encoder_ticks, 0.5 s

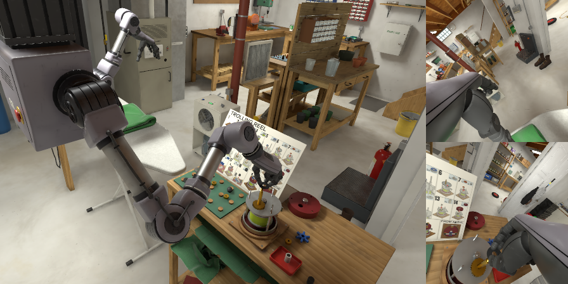R joints 6 41 119 15 -93 52, 477 -472 224, 6 1 -100, 78 -63 4, 14, tips 14 30 124, 21 54 124, 5 66 126, -12 42 56, -28 40 51. L joints 53 27 97 28 -112 3, 593 424 416, 0 0 -100, -100 0 0, 96, tips 15 12 123, 26 -105 124, 5 -106 125, -16 -106 122, -40 -102 103. Torso joints 804. Base. Camera -193 -867 805, 62 60 -51, 73 -68 7
2116,2509,3406,2218,992,2638,14,14,30,124,21,54,124,5,66,126,-12,42,56,-28,40,51,2651,2357,3149,2369,775,2086,96,15,12,123,26,-105,124,5,-106,125,-16,-106,122,-40,-102,103,804,0,0,2048

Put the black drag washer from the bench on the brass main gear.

2095,2496,3412,2190,1009,2646,1,16,40,121,21,54,124,5,58,123,-12,42,56,-27,40,51,2651,2356,3148,2369,775,2085,96,15,12,123,26,-105,124,5,-106,125,-16,-106,122,-40,-102,103,804,0,0,2048
